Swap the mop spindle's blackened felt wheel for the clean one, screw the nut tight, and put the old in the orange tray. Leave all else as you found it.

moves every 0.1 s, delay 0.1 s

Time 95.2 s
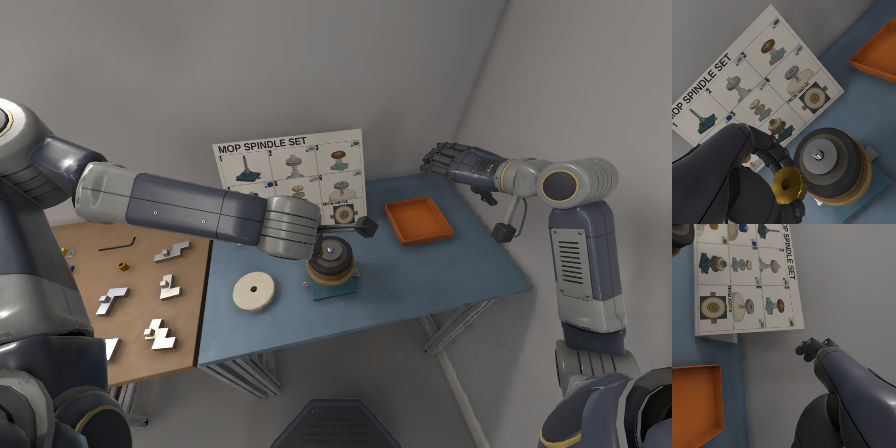C549 R569596363520579558418481554096t515464606i521630607m504630608r487631604l469625583e601613269 L487611325499600500494500400033t516478625i524430626m506430625r490457556l478458551e406540300 E500549

L485500480500534500500e448528463
L485500481500533500500e455518459
L485500481499534500500e463507456
L486501481499534500500e471504458
L486505482500533500500e477508463
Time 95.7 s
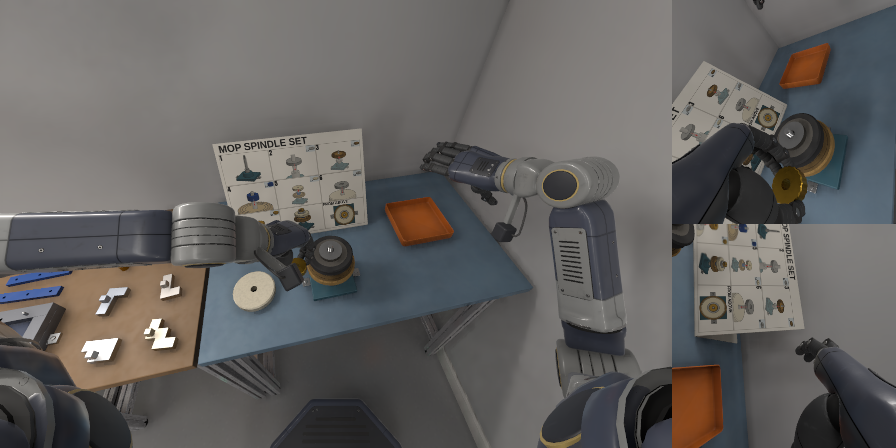C549 R569596363520579558418481554096t515464606i521630607m504630608r487631604l469625583e601613270 L479611315499600500435499424033t516478625i524430626m506430625r490457556l478458551e384548278 E500549

L487510483500533500500t500479494m500509497e482516471
L489521486500532499500e489528482
L490533488499531500500e493537492
L494544492500526500500t502478494m500510497e498538500
L498550496500519500500t502476493i498513496m500511496e504535507
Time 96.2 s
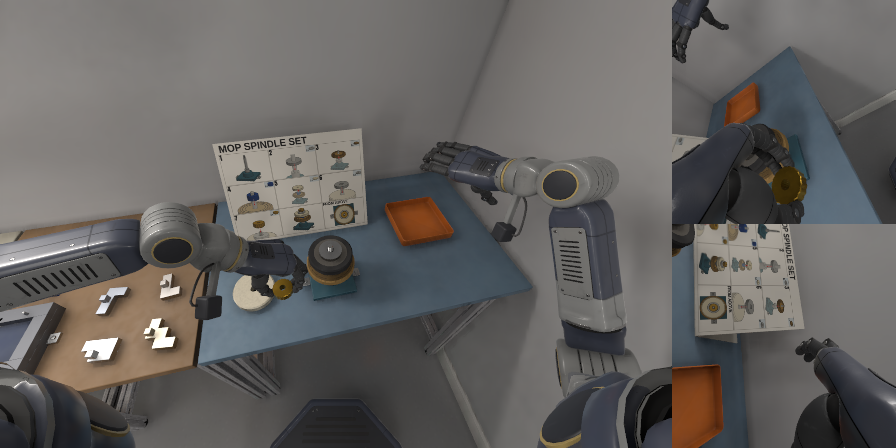C549 R569596363520579558418481554096t515464606i521630607m504630608r487631604l469625583e601613270 L473623308500600499404500473033t515478624i524430626m506430625r490457556l478458551e378563270 E500549

L500551498500515500500e507534509
L500549498500513501500e508530509
L499540498501510501500t503475493i498514496e508525506
L500528499501507500500t503474492m500512496e506518504
L500519499t503473492i498515496
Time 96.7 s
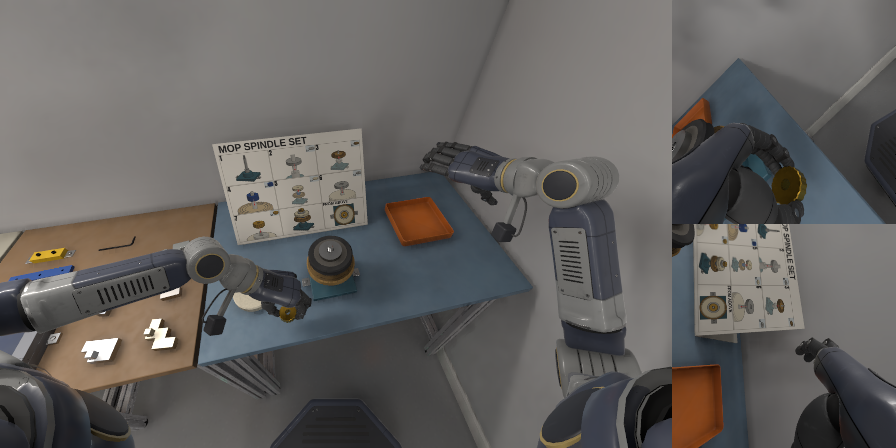C549 R569596363520579558418481554096t515464606i521630607m504630608r487631604l469625583e601613269 L473649307500600500400500498033t515478624i524431625m506430625r490457556l478458551e382578273 E500549

L500514499500501500500
L499512499
L500511499
L500507499t503475493i498514496m500511496
L500502499
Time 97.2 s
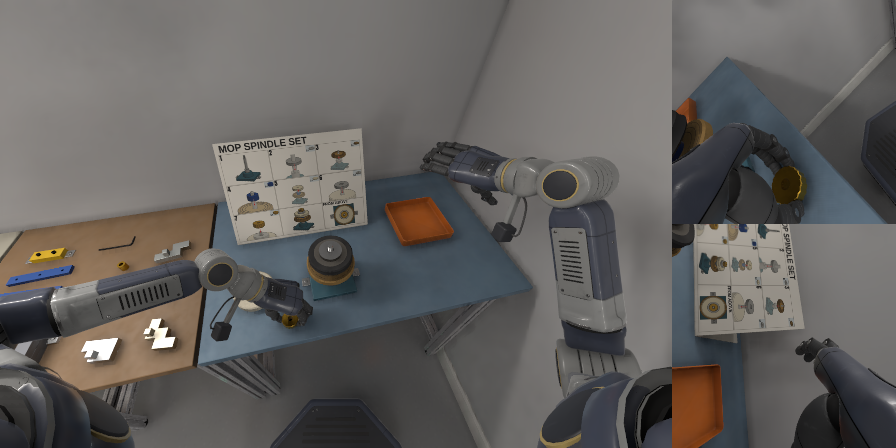C549 R569596363520579558418481554096t515464606i521630607m504630608r487631604l469625583e601612270 L473656307500600500400500500033t515478624i524431625m506430625r490457556l478458551e383582273 E500549

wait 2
Lt501486497i498507498m500506498
Lt500499500i500501500m500501500
Lt500501500i500499500m500499500
Lt500502500i500498500m500498500
Lt500503500i500496500m500496500
Lt500506500i500492500m500493500r500501502l500501501
Lt500508500i500490500m500491500r500502503l500502504
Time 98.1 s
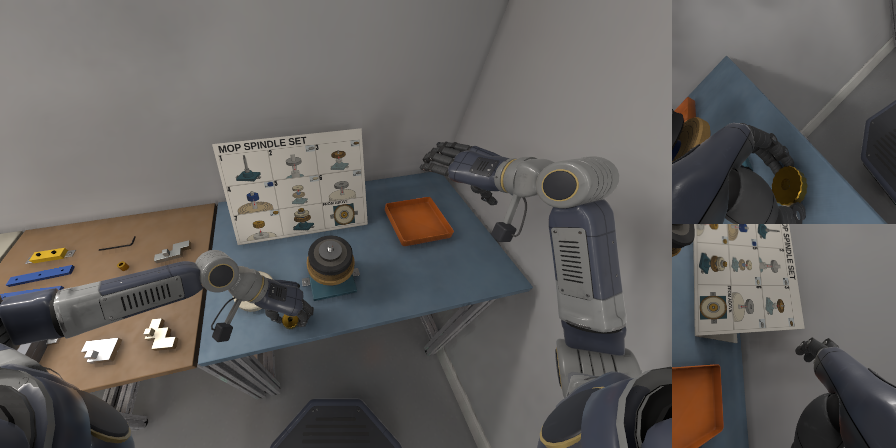C549 R569596363520579558418481554096t515464606i521630607m504630608r487631604l469625583e601612270 L473656307500600500400500500040t515482625i524427626m506426625r490457556l478458551e383582273 E500549

Lt500505500i500493500r500502506l500501503
Lr500501504l501501505
hold
Li499500500r500500502l500500503
Lr500500502l500500502
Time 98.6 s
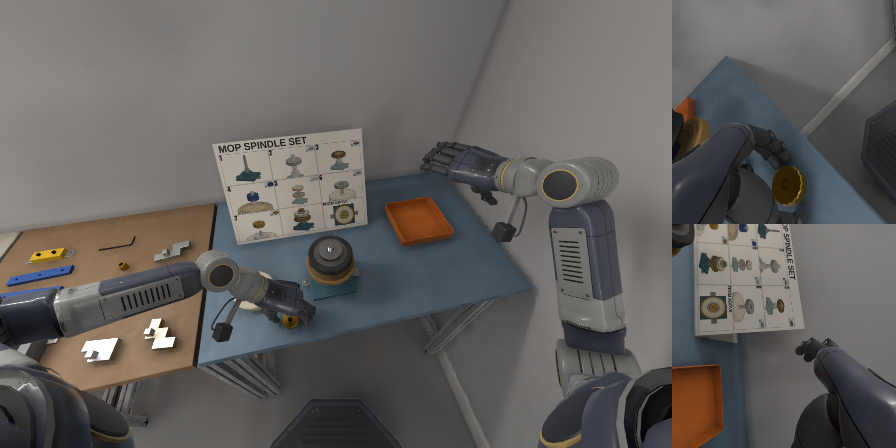C549 R569596363520579558418481554096t515464606i521630607m504630608r487631604l469625583e601612270 L473656307500600500400500500055t515488625i524418626m506418625r490459562l478460557e383582273 E500549

Lr500500502
L500499499r500500502
L500494499r500500502l501500501
L499484499
L498473499t500506500i500494500m500494500r500501501e496483501
L499463499r500501501e495478501
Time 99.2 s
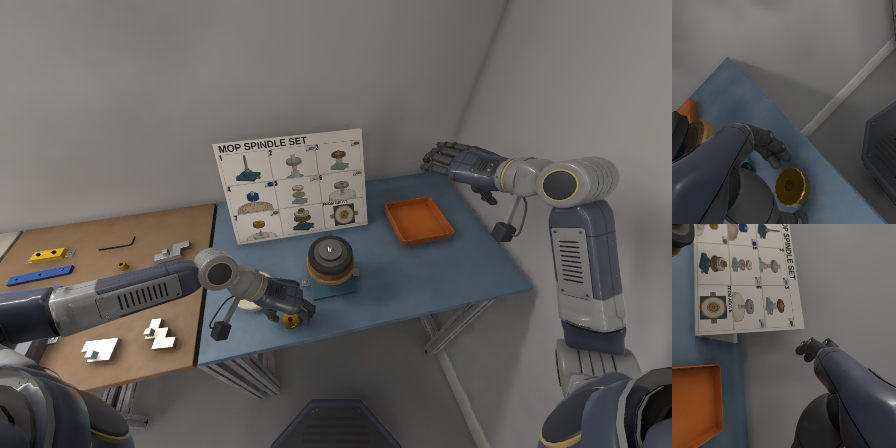C549 R569596363520579558418481554096t515464606i521630607m504630608r487631604l469625583e601612270 L472652307500600500400500500055t515488625i523418626m506418625r490459565l479461559e382578273 E500549

L500456499e496477501
L501452499e496475501
L502450500500499500500e498474502
L503449502500497500500e500474503
L506456506500493500500e501476506
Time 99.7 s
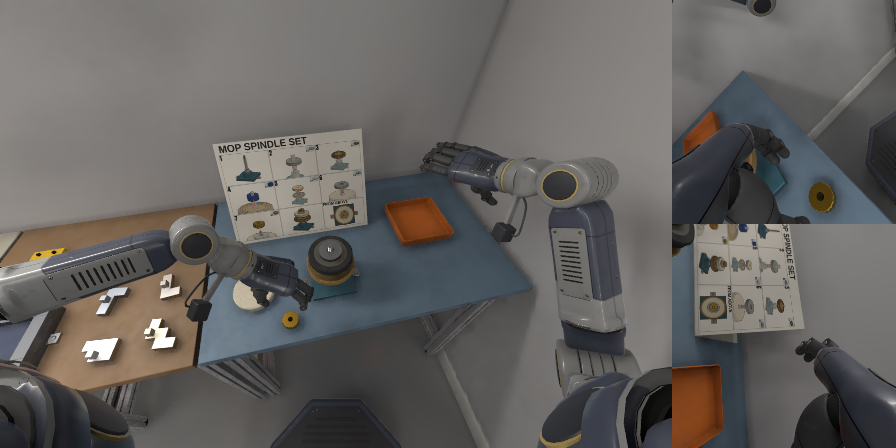C549 R569596363520579558418481554096t515464606i521630607m504630608r487631604l469625583e601613270 L473627307500600500400500498066t515494625i523413626m506413625r490460566l479460559e380564273 E500549

L511469512500488500500e504478510
L514481517500484500500e508480515
L515490518500482500500e511480517
L515496518500482500500e511479517
L514498517500482500500e513480517
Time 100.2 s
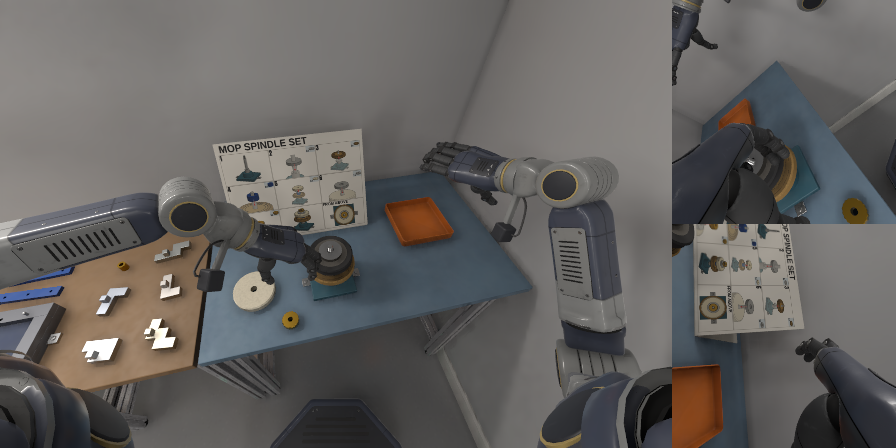C549 R569596363520579558418481554096t515464606i521630607m504630608r487631604l469625583e601613270 L479614315499600500404499472066t515494625i523413626m506413625r490460566l479460559e384552280 E500549

L514499517500482499500e514485517
L514500517500482499500e514495518
L514499517501482500500e515501520
L514499517501481500500e516499520
L514499517500481500500e521494521
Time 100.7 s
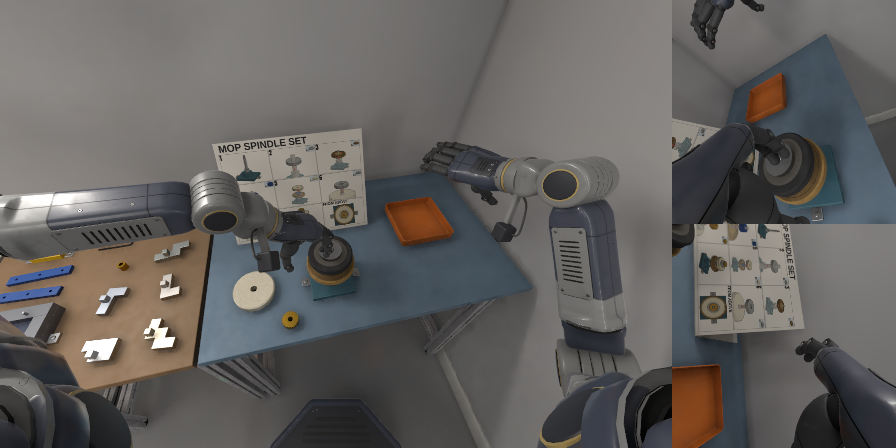C549 R569596363520579558418481554096t515464606i521630607m504630608r487631604l469625583e601613270 L487614326500600500419499442066t515494625i523413626m506413625r490460566l479460559e392548291 E500549

L515499517500482500500e522494521
L514500517501482500500e522497520
L514501517501482500500e523500520
L512506515501484499500e522505518
L509517509500489499500e518512515
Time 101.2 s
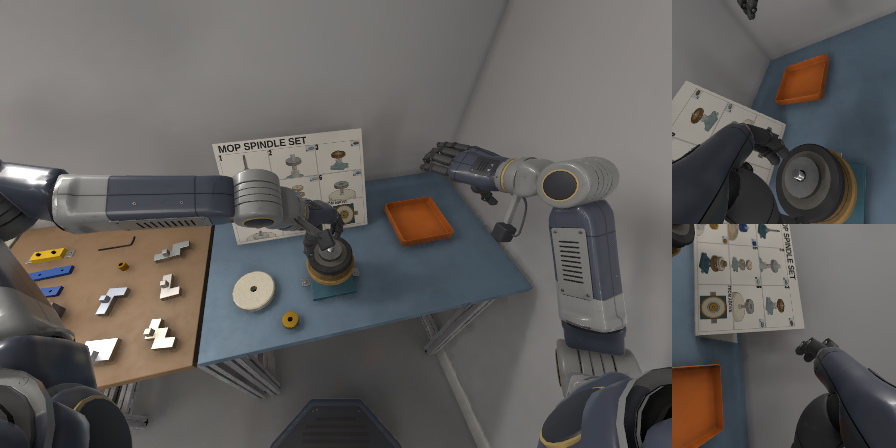C549 R569596363520579558418481554096t515464606i521630607m504630608r487631604l469625583e601612270 L495614336500600500443500418066t515494625i523413626m506413625r490460566l479460559e404547301 E500549

L504523504500494500500
L501519501
L500514499
L499511498
L499508498
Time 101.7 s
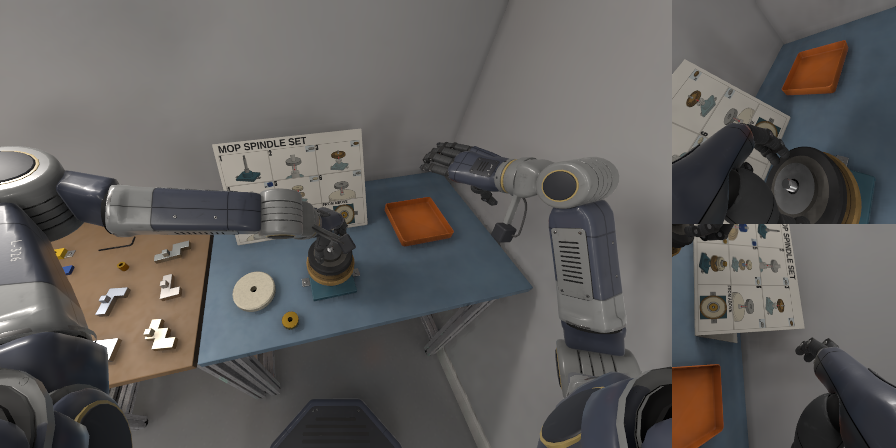C549 R569596363520579558418481554096t515464606i521630607m504630608r487631604l469625583e601613269 L497625338500600500450500413066t515494625i523413626m506413625r490460566l479460559e407554304 E500549

hold
L499501499
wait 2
Lt500497500m500501500
Lt501487500i500505500m500506500r500500498l500500499
L499500500t501472496i499513499m500513498r500500497l500500497
Lt503458490i499521498m500521496r500500497
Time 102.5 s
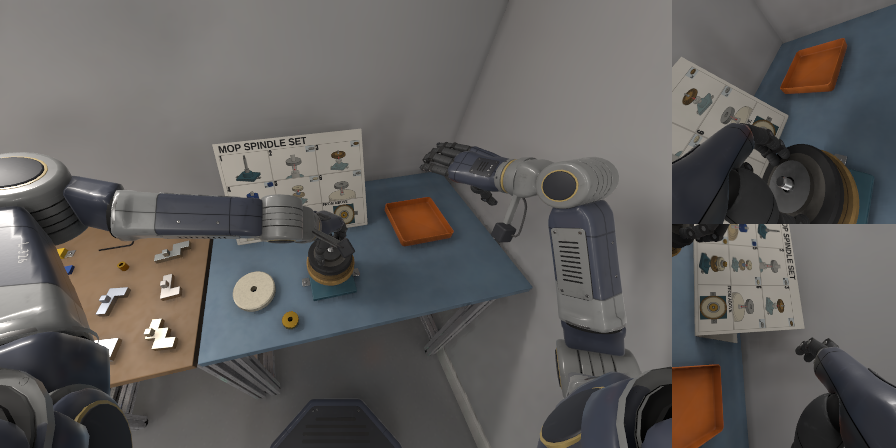C549 R569596363520579558418481554096t515464606i521630607m504630608r487631604l469625583e601613270 L497626338500600500450500414051t515485624i523418625m506419625r490460564l479460558e407554305 E500549

Lt503460487i499521497m499520495r500500497l501500498
L500500500t504459486i499523496m499523494r500500497l501499498
L500495500t503461487i498522496m500521495r500500497l501499498
L500489499t502465490i498519497m500518496r500500497l500500498e501490499
L500481499t502471493i498515498m500514497r500500497l500500498e501485498
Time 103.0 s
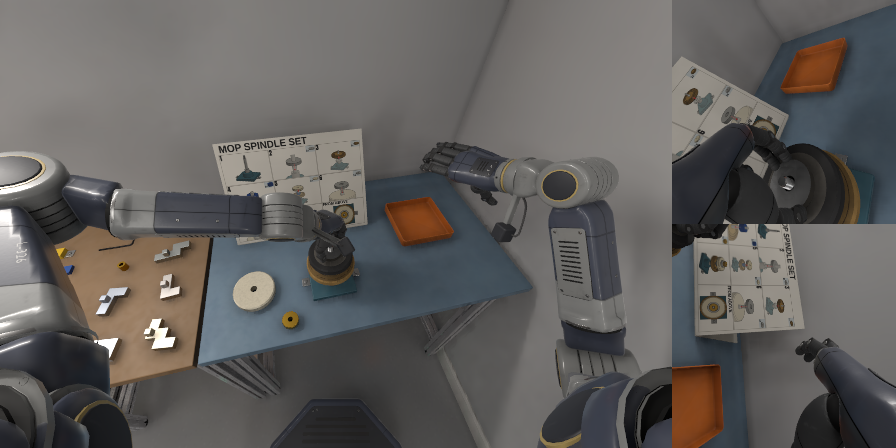C549 R569596363520579558418481554096t515464606i521630607m504630608r487631604l469625583e601612269 L496624338500600500450500413047t515483625i524421625m506422625r490460560l479460554e407552304 E500549

L500474499t501479496i499510499m500511498l500500498e500485497
L495471499501500501500t501485497i499508499m500508498r500499498l500499498e496482494
L487471499501500502500t500489498i500506499m500506498l500499498e491480489
L472480500502500504500t500491499i500505500m500505499e483483482
L458490501503501507500t501487498i499506499m500507498r499499499l500499499e473496477
